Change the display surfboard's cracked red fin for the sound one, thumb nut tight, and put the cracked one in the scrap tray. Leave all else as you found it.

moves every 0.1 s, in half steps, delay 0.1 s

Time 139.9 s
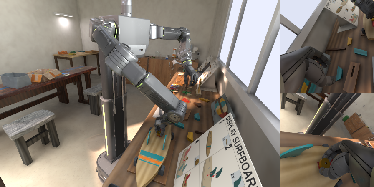C522 R526610393500600498476501597019t512522604i521555605m505555605r492535547l482535543e479517379 L580568468500600499461500592030t512483604i517440605m503439605r489439602l477437592e585493557

R496498499502616498500
R496498499501606496500
R496498499501600496500
R496498499501596496500
R496498501500594498500
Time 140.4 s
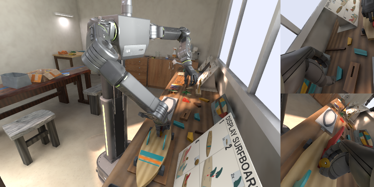C522 R526610393499600499555501583019t513523604i521555605m505555605r491535547l482535543e463513372 L580568468500600500461500592030t512483604i517440605m503439605r489439602l477437592e586493557

R497500504500594498500
R497498504500594498500i497489497r500501500
R497498504500594498500e544456502
R496498499500594498500
R494500499498594500500e515502505
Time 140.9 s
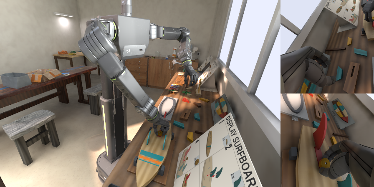C522 R526610393500600501595500530019t513523604i520555605m505554605r491536547l482535543e465505370 L580568467500600500461500592030t512483604i517440605m503439605r489439602l477437592e586493557

R494500499498594502500e491526502
R494500501498594502500e473550503
R494500499500594502500
R494500499500598502500
R494500501500604502500
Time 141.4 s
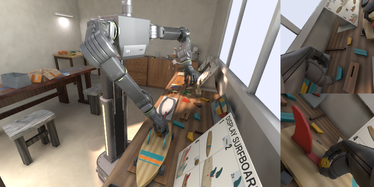C522 R526610393500600500593500464019t513523604i520555606m505554605r491536547l482535543e464510371 L580568468500600500461500592030t512483604i517440605m503439605r489439602l477437592e586493557

R496500501500612500500
R495500503498610500500t501517495m500494498e533554531
R495500503498600500500
R495498503498570500500
hold
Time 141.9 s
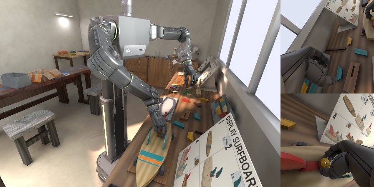C522 R526610393500600500543500410019t511523604i520555606m505555605r491536547l482535543e468521376 L580568468500600500461500592030t512483604i517440605m503439605r489439602l477437592e586493557

R496500501500514500500t505514496i499491497m500494498
Rt507516495i498490497m500493497
Rt507517495
hold
Rt503509498i499495499m500496499
